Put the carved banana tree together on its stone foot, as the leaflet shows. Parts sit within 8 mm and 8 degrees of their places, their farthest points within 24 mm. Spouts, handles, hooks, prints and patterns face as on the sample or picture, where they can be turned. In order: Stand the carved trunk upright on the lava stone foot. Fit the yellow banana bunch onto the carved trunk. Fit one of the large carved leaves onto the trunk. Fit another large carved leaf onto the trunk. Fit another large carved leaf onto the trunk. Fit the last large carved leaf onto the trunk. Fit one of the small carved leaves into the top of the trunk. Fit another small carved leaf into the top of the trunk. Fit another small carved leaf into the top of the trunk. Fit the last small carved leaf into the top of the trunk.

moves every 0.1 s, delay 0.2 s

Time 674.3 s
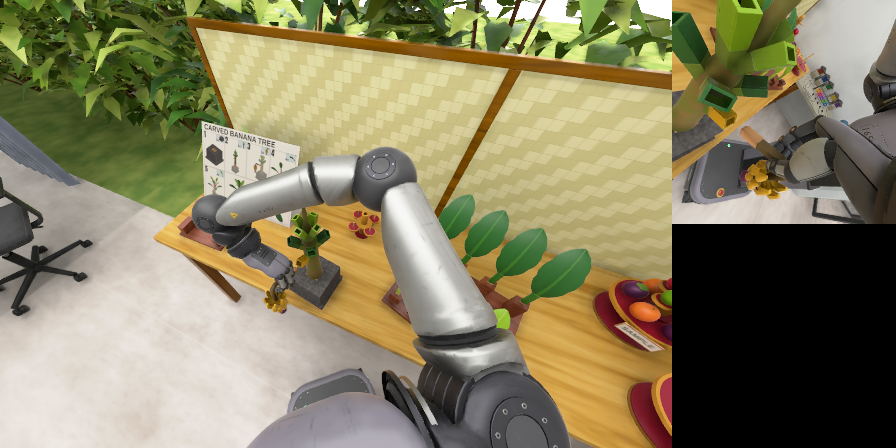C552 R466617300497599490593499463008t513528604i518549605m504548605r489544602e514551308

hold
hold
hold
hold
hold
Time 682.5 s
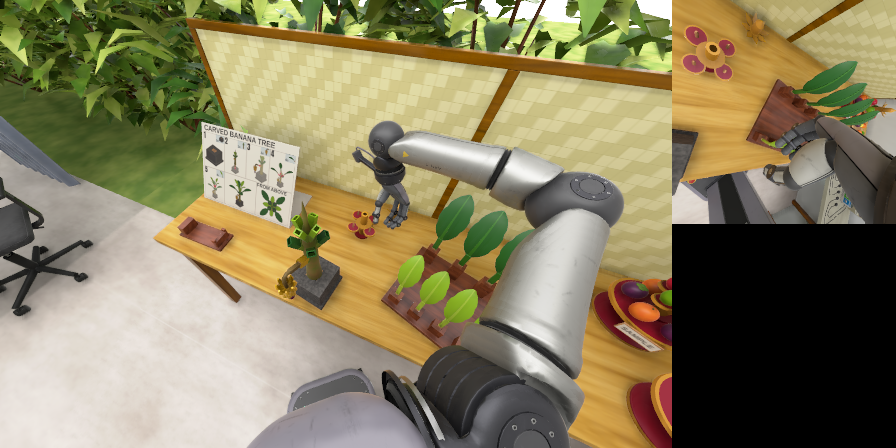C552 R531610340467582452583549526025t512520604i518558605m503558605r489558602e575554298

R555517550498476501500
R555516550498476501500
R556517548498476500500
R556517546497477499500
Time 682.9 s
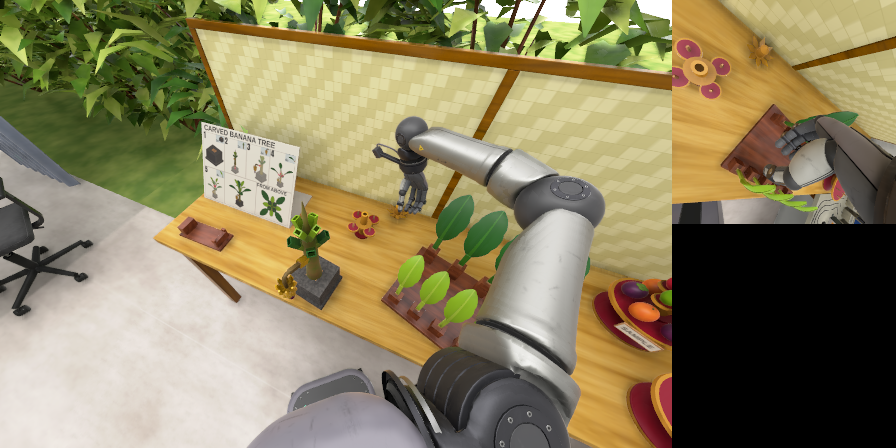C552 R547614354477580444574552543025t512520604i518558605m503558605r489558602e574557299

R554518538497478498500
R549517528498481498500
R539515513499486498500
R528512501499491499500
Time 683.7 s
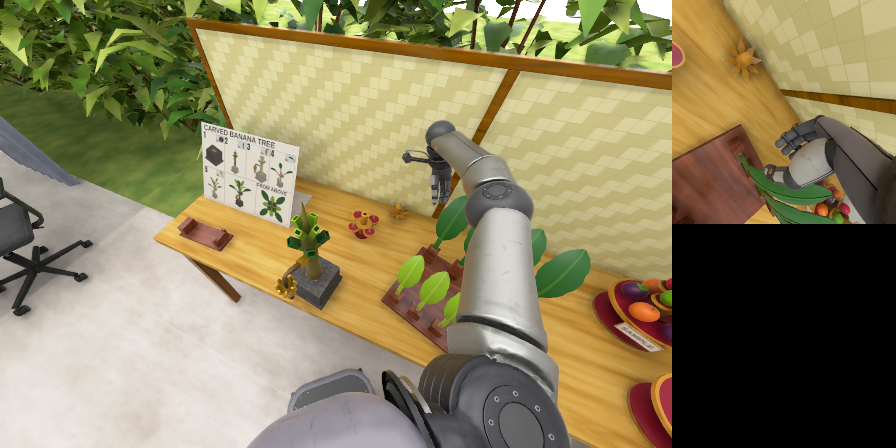C552 R575624369499577436556553563025t512520604i518558605m503558605r489558602e562566308

hold
hold
hold
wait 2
R499498499
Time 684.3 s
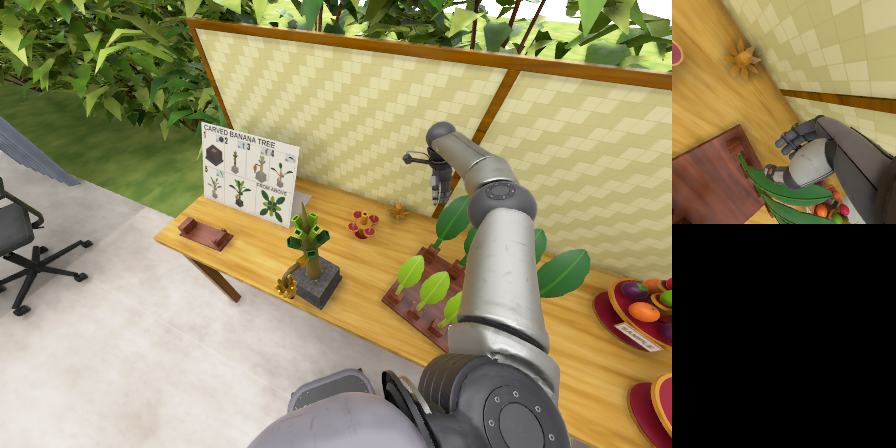C552 R575624369500577436556553563025t512520604i518558605m503558605r489558602e563566307

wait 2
R503501491
R507503483500499500500
R512506475
R513508471t501503500i500497500m500497500r500496500
R512509473t501504500i500496500m500496500r500495500
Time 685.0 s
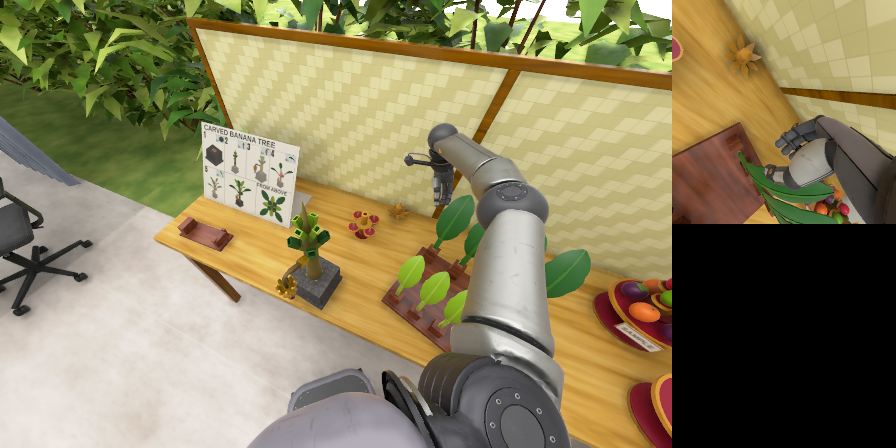C552 R577625365500577436556553564025t512520604i518558605m503558605r489558602e569565304

R509507478m500496500
R506504486t500503500i500496500m500496500r500495500
R503502492t500503500i500496500m500496500r500495500
Ri500496500m500496500r500495500
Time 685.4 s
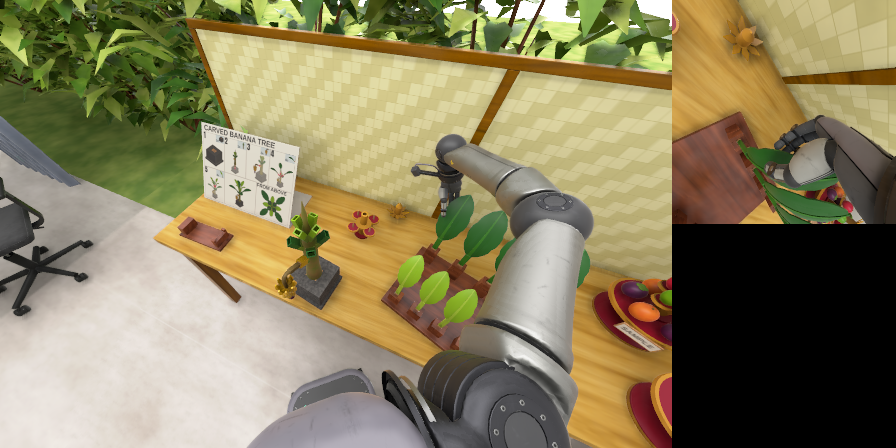C552 R580628359500577436556553564018t513524604i518554605m503554605r489554602e576564299

Rt500503500i500496500m500496500r500495500
Rt500503500i500496500m500496500r500495500
Rt500503500i500496500m500496500r500495500
Rt500503500i500495500m500495500r500496500
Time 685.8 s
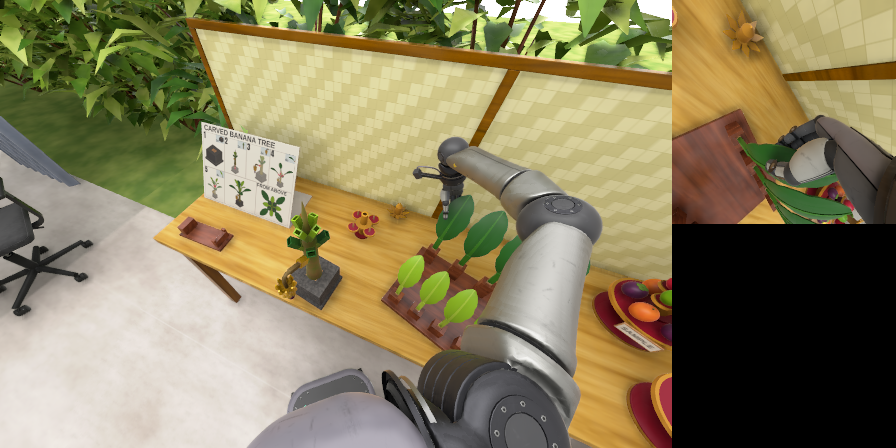C552 R581628358500577436556553564008t513528604i518549605m503548605r489547602e578564297

R499498499t500504500i500495500m500495500
R499493499t500499500i500495500r500499500
R499487499t500504499i500499499m501500500r501498499
R499480499i500499498
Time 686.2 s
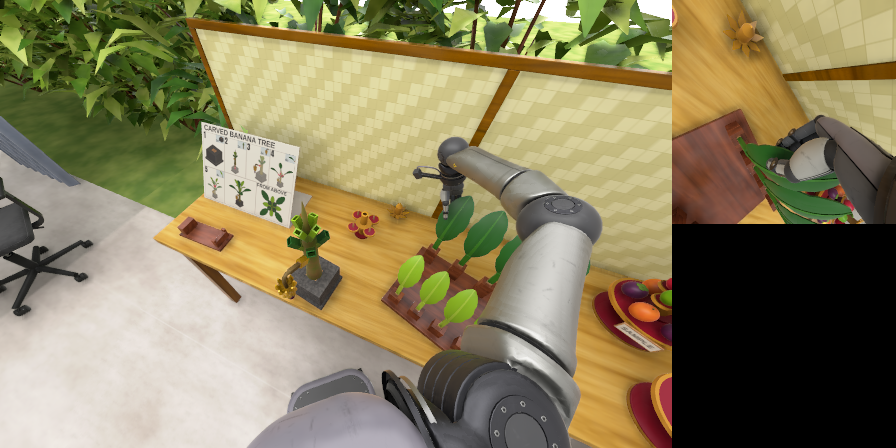C552 R581628358500577436556553564003t513528605i518545606m503544605r489544603e578564297

R499476499t500508498i500497498m500499499
R499474500m500498499r500499500
R500475500
R500481500t500506499
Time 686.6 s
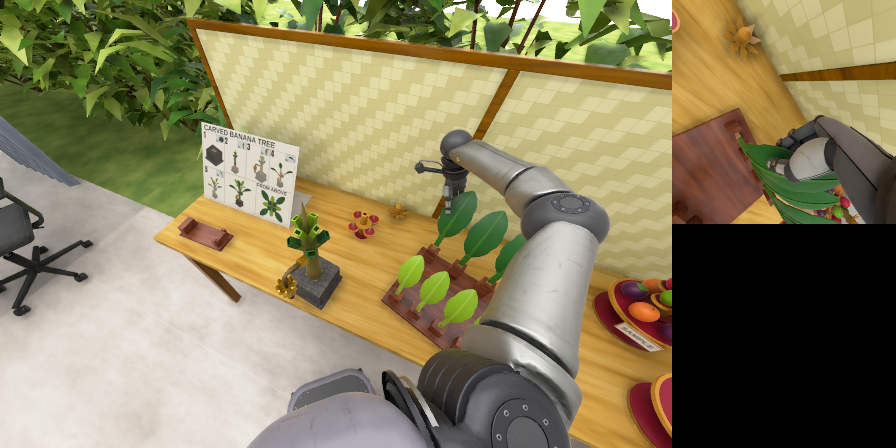C552 R581622358500577436556553564003t513529604i518545605m503544605r490543602e579562297

hold
hold
hold
hold
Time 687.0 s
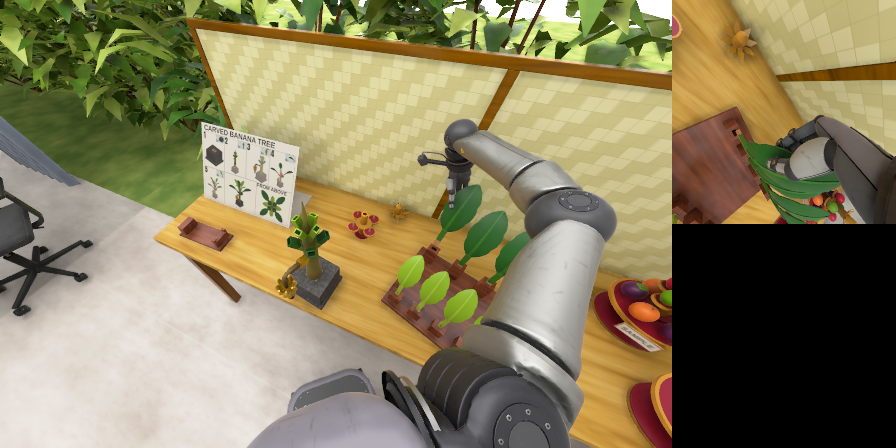C552 R581617358500577436556553564002t513529605i518545605m503544605r490543603e579560296

R497488498
R495477497500501502500t500505498i499497499
R486466493499504506500
R476462488497508512500
R465466483495511516500t499504499m500499500
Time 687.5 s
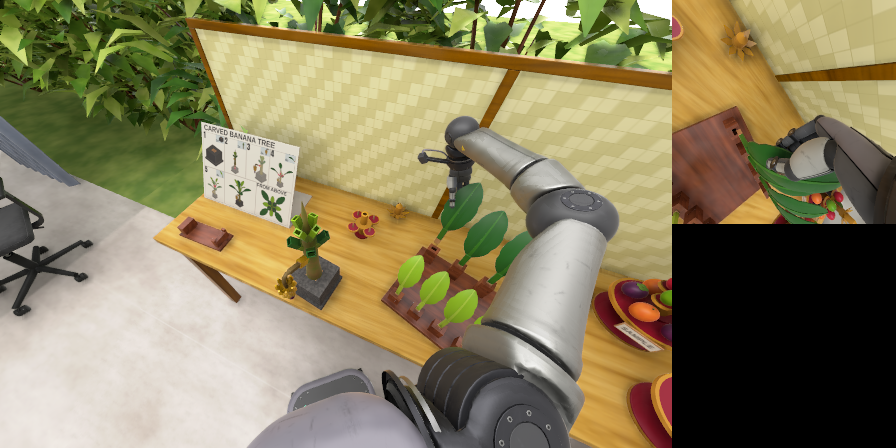C552 R580614358500577436556553564002t513529605i518545605m503544605r490543603e579559296

R458473481494513519500
R454480479493513521500
R451483479492514522500
R448483479491514522500
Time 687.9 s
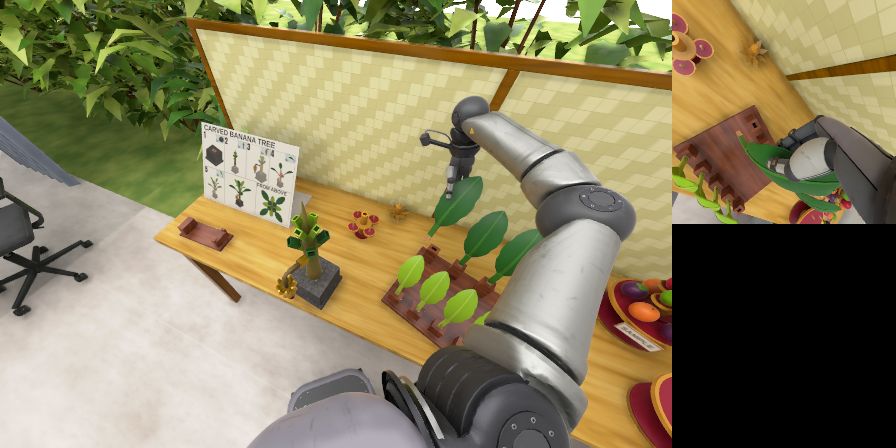C552 R571604354482573434553564556003t513529605i517545605m503544605r490543603e580557295

R446482480491514521500
R445480482491513521500i500498499
R446477485490513521500
R450473490488513520500
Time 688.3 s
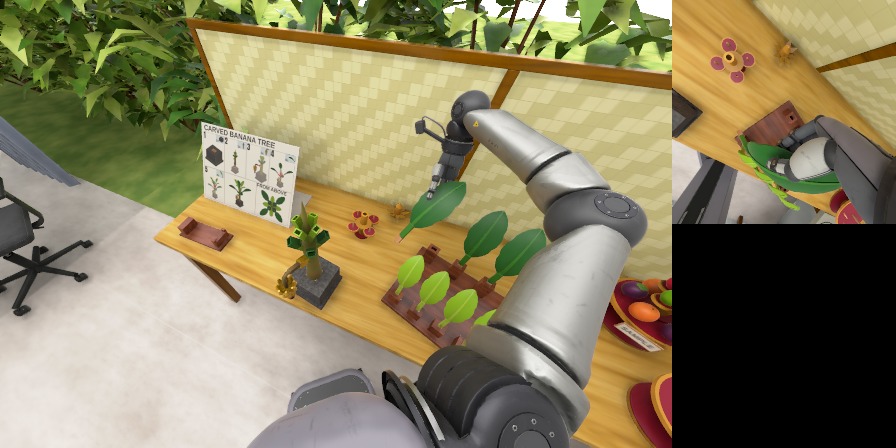C552 R554598347456560433544579542003t513529605i517545605m503544606r490543603e582557293

R455470494485512519500
R459473498484509516500
R462479499484507513500
R467491499488504509500
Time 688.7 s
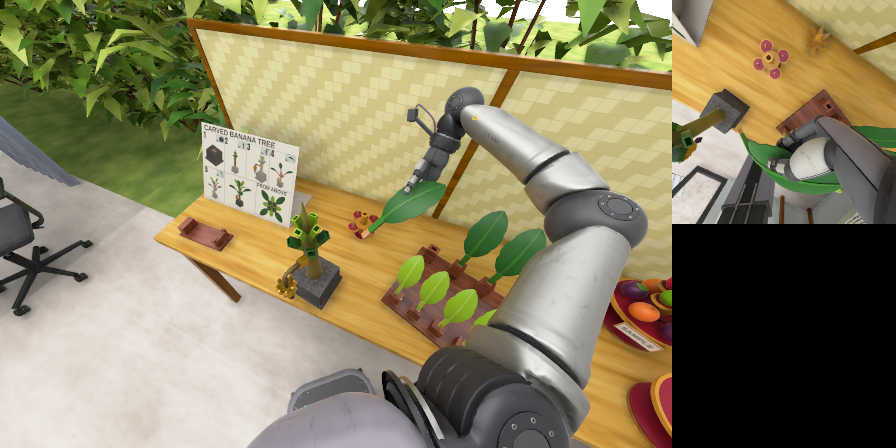C552 R536589343434537434528593524003t513529605i518545605m503544606r490543603e580557294

R473501498492502506500
R483505497496501503500
hold
R496501498
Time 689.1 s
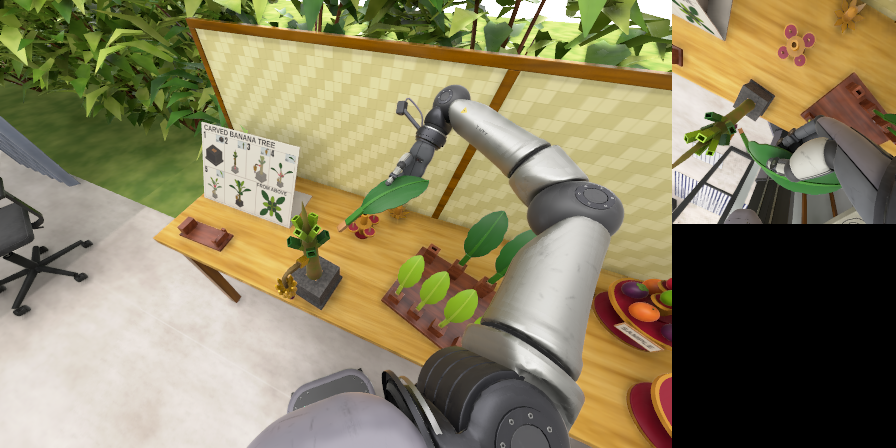C552 R526585343428522434519597511003t513529605i518545605m503544606r490543603e577557297

hold
hold
hold
hold
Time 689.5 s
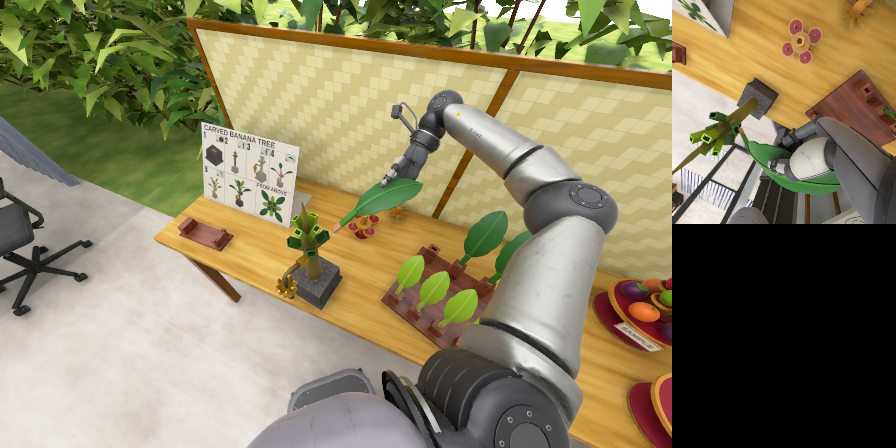C552 R524586343428520434518598509003t513529605i518545605m503544606r490543603e577557297

R498501499500500502500
R497503498499500504500
R496504498
R495504498
R495503498500500501500
R495503498
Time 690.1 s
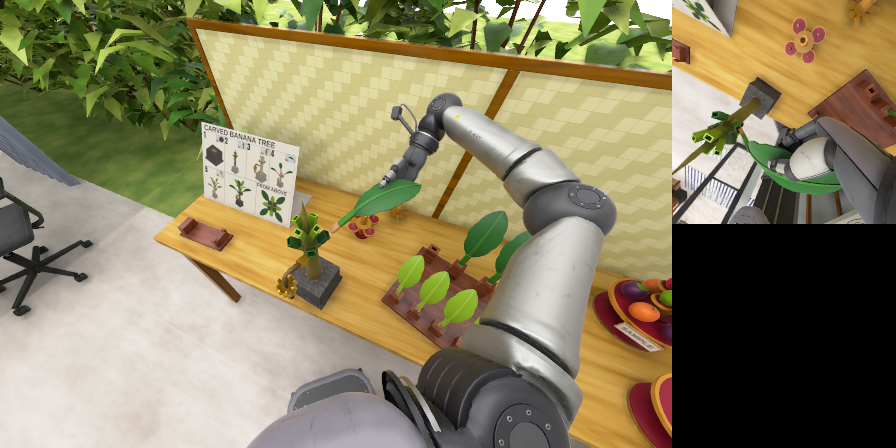C552 R523587343427517434515598509003t513529605i518545605m503544606r490543603e577558297

R495503498
R495503498
R495504498
R495504498
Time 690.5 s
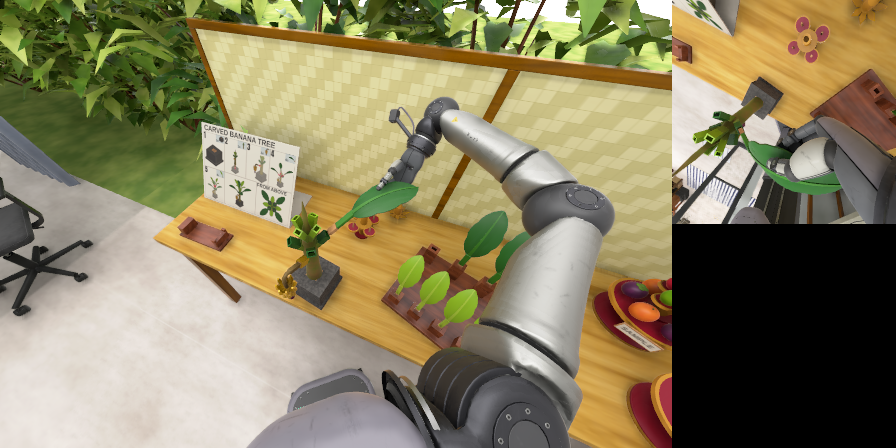C552 R522588343427516434514599509003t513529605i518545605m503544606r490543603e577558297

hold
hold
hold
hold
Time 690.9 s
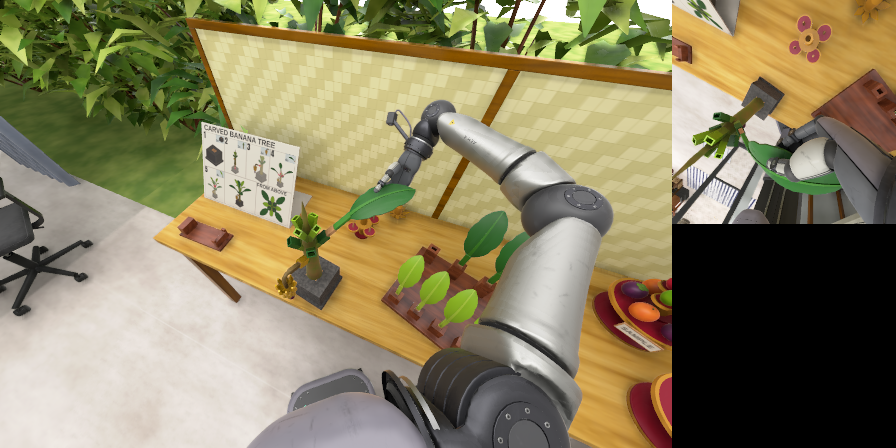C552 R521590342427516434514599509003t513529605i518545605m503544606r490543603e577559297

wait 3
R496498498500499499500t500509498i500495499m500497499
R493498498501499498500t501514496i499492498m500496498r500498499
R491497497501499497500t502519493i499489496m500494497r500497499
R489498497
R489500497501500498500t501519492m501494497
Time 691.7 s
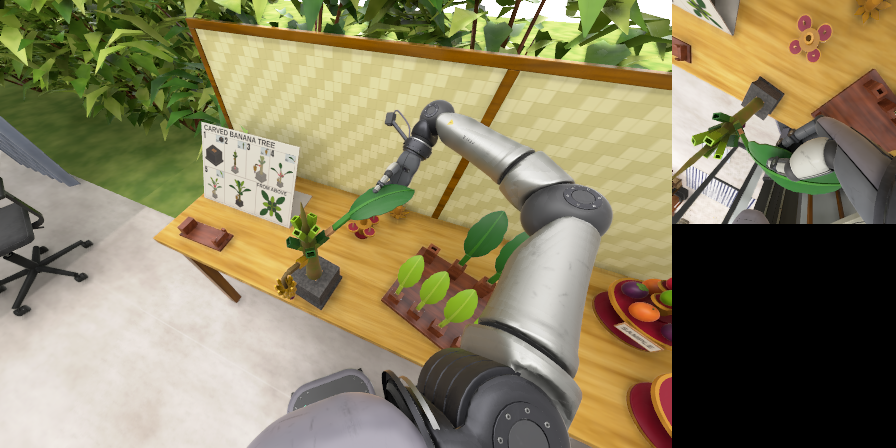C552 R520589342427517433515598509002t513530605i518545606m503543606r489543603e576559298

R489502497501500498500
R490505497
R490506497
R490508497
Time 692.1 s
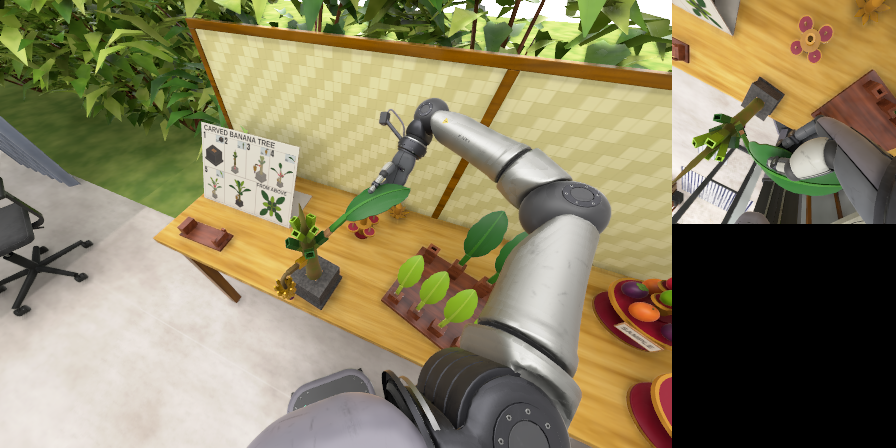C552 R518589342428519433517598510000t513530605i517544606m504542605r489542602e576558298

R490508497
R490509496
R490509496
hold
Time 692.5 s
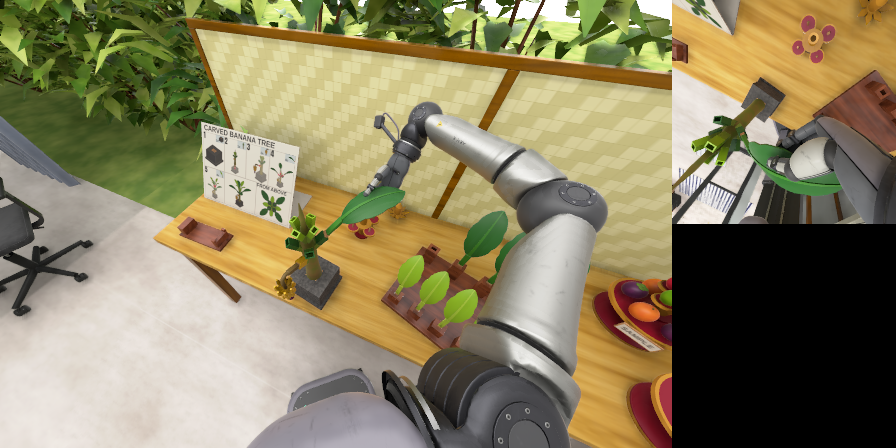C552 R515592341428520433518598510000t513530605i517544606m504542605r489542602e575558299

hold
Rm500496498
hold
hold
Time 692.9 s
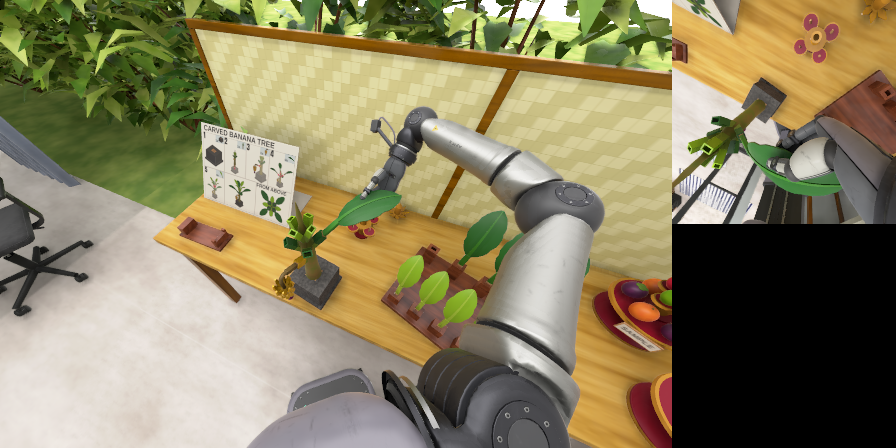C552 R513594341428520433518598510000t513530605i517543605m504542605r489541602e574559299

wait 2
R497501498501500500500t500510497i500495498m500498499r500499500
R500500498t501500500i500499500m500499500r500499500
R501499498502500500500t500499500i500502500m500502500r500502500
R503498500t500498500i500503500m500503500r500504500
R505498509t500498500i500505500m500505500r500505500
R507498520t500493499i500511500m500511500r500513500
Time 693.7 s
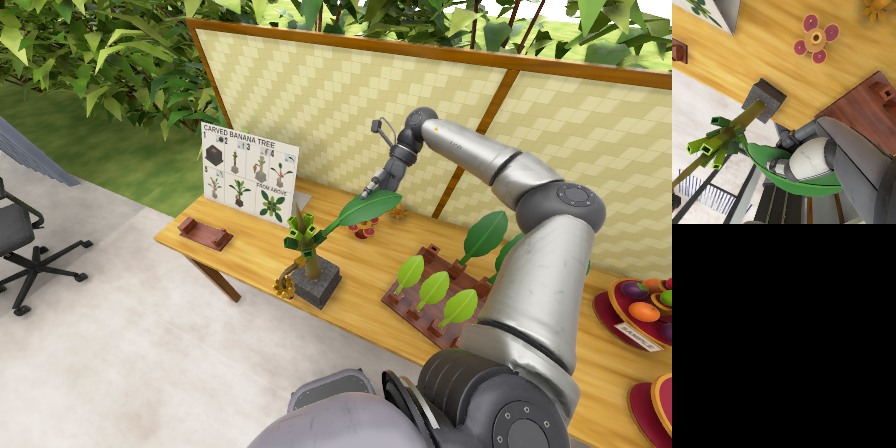C552 R514594341428521434518598511004t513527605i517544605m503543605r489542602e576559298

R508498531t500493499i500512500m500513500r500510500
R509499538t500496500r500508500
R513502541502499498500r500506500
R517505538505498495500m500502501
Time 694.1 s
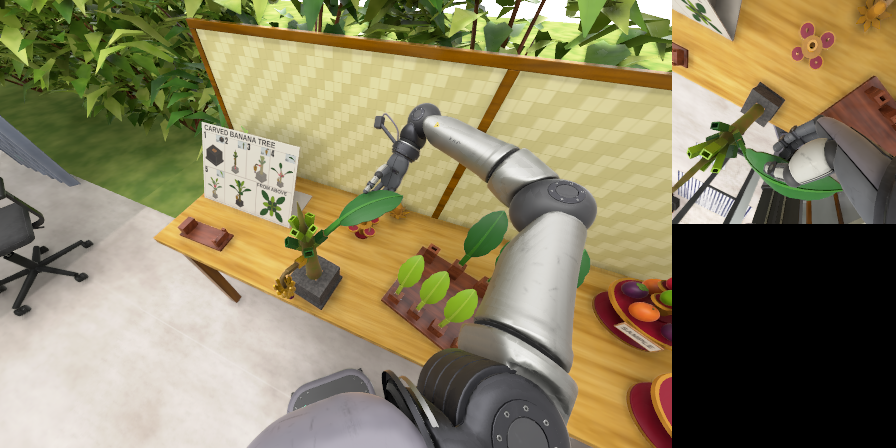C552 R517593347428521434518598512021t513521604i517555605m503554605r489553602e569559303

R521511524509496490500
R524516508513494486500
R527520492515493483500
R528522483516492482500
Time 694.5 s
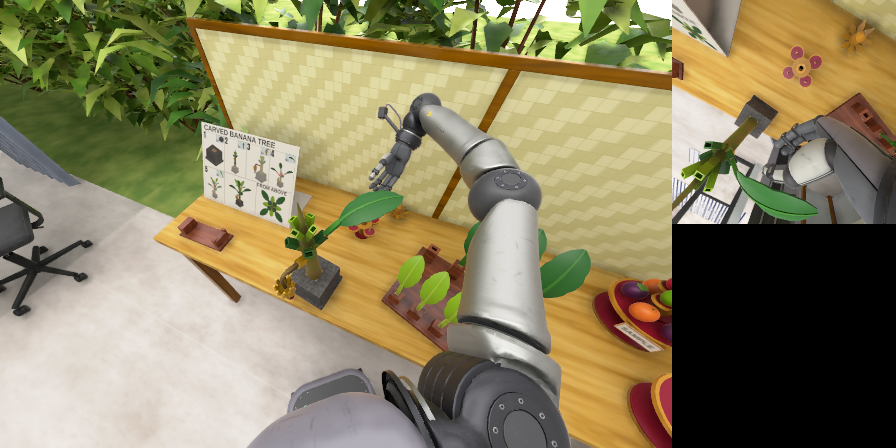C552 R521595358430527433522596516025t513520605i517558605m503558605r489558602e560560308

R529523479514491480500
R529524480512490479500
R530523483509489478500
R532523486506489478500
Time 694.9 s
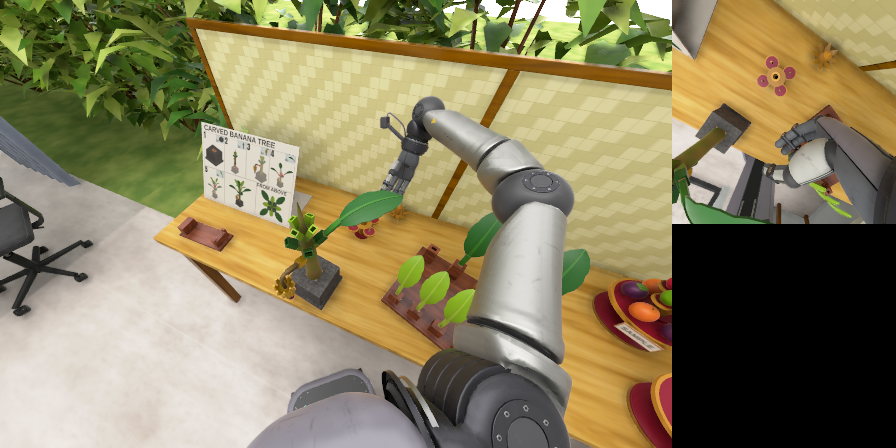C552 R531603355443550434537587533025t513520605i517558605m503558606r489558602e569557303

R534521490503488478500
R535521493501488477500
R536520497500488477500
R536519499499488477500e497504503
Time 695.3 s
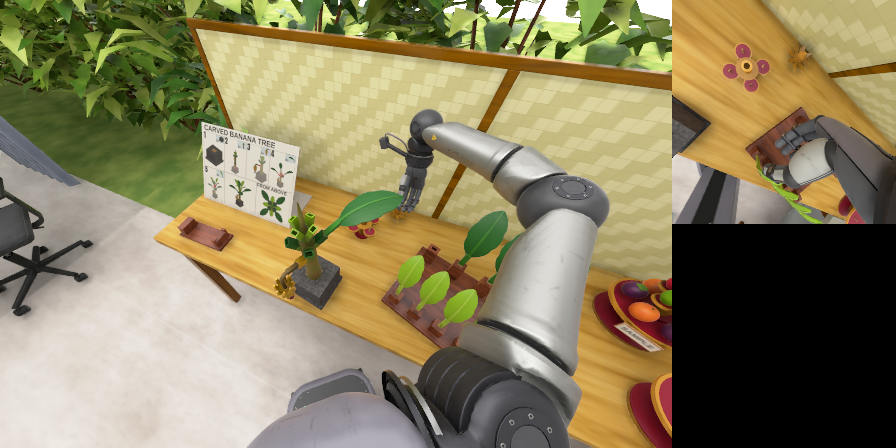C552 R543612350468567433553571546025t513520605i517558605m503558606r489558602e574556299

R536519500499488477500
R537519501499489477500
R537519502500488477500
R536519502500488477500
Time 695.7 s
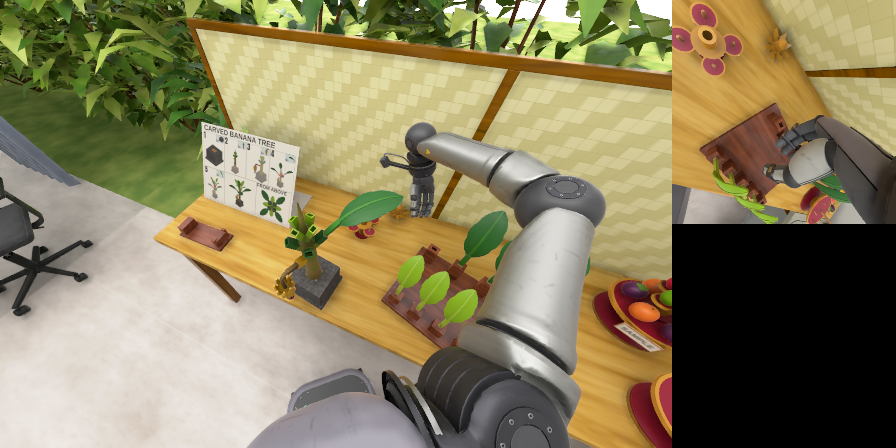C552 R556619350495571430563557553025t513520605i517558605m503558606r489558602e573557300

R535519503500488477500
R535519503500488477500
R535519502500488477500
R535519500501488477500
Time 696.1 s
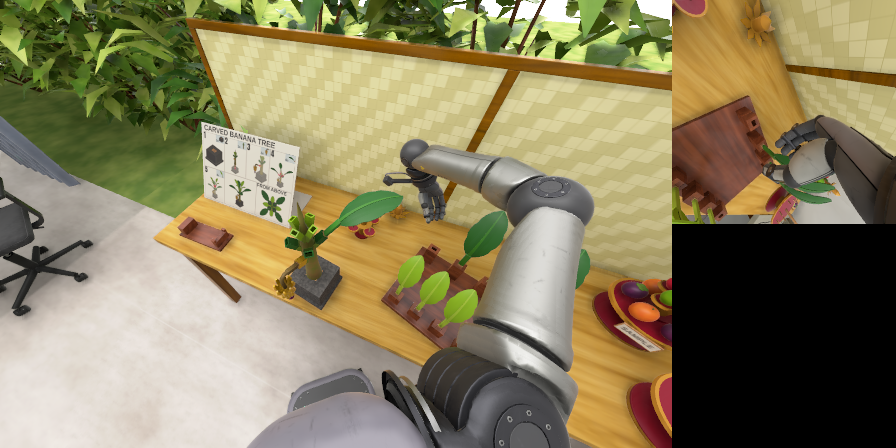C552 R568625351521569431568541562025t513520605i517558605m503558606r489558602e572559301

R535519496501489479500
R533519491500490482500
R528517487500493487500
R521514485
